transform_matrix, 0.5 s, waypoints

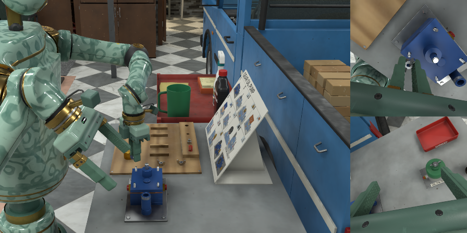R 352 -431 345, 68 -2 -73, -15 -98 -12, 110. L 358 25 108, 1 1 -100, 52 -85 0, 13. Base. Camera 438 -1152 763, 3 91 -40, 100 -3 1
right matrix: 0.716 -0.153 0.681 0.352 -0.191 -0.981 -0.020 -0.431 0.671 -0.116 -0.732 0.345; gripper: 0.110
left matrix: 0.853 0.521 0.006 0.358 0.521 -0.853 0.005 0.025 0.008 -0.001 -1.000 0.108; gripper: 0.013
base: 0.000 0.000 0.000

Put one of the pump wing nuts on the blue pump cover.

right matrix: 0.716 -0.152 0.681 0.352 -0.190 -0.982 -0.020 -0.431 0.672 -0.116 -0.732 0.345
left matrix: 0.552 0.834 0.012 0.358 0.834 -0.552 0.006 0.023 0.012 0.007 -1.000 0.095; gripper: 0.000
